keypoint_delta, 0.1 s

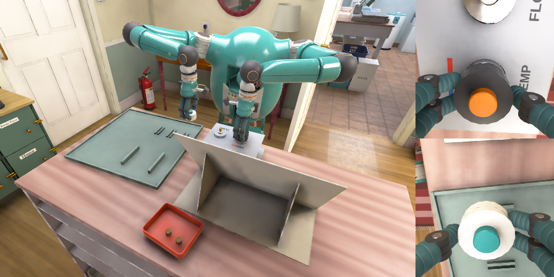R -67 482 817, -1 100 1, -41 0 -91, 42, tips 0 -29 144, 12 29 146, -12 30 146. L 136 492 692, -2 100 -1, 42 2 91, 42, tips 0 30 144, 12 -29 145, -12 -29 145. Base. Camera 1460, 1 60 80, 100 -1 0

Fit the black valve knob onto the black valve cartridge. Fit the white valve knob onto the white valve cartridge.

R499499498495500487507500514t500532487i500474492m500472491 L501511499496499489508501516t500467487i500526493m500526492 B500500500
